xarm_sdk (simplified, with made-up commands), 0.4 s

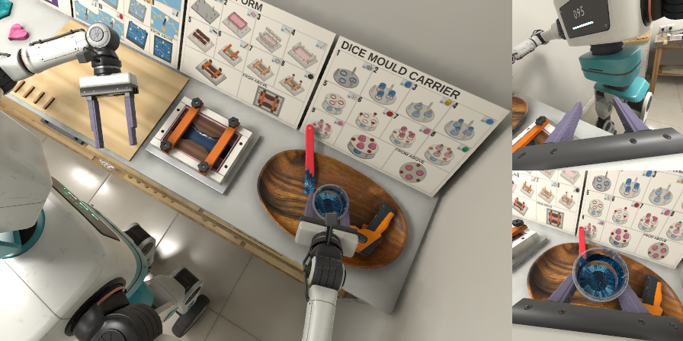R 525 -360 84, 67 32 -67, 42 -91 -1, 72. L 291 142 146, -64 -65 -40, -69 72 -7, 75. Base. Camera 238 -361 962, 25 21 -94, 64 -77 0
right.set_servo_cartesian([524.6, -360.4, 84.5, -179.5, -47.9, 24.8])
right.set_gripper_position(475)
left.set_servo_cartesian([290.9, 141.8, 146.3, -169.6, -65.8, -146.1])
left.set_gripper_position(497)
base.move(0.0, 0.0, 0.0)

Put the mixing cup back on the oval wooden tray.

right.set_servo_cartesian([524.3, -360.4, 45.8, -179.7, -47.9, 24.9])
right.set_gripper_position(420)
left.set_servo_cartesian([290.8, 141.9, 146.4, -169.5, -65.8, -146.1])
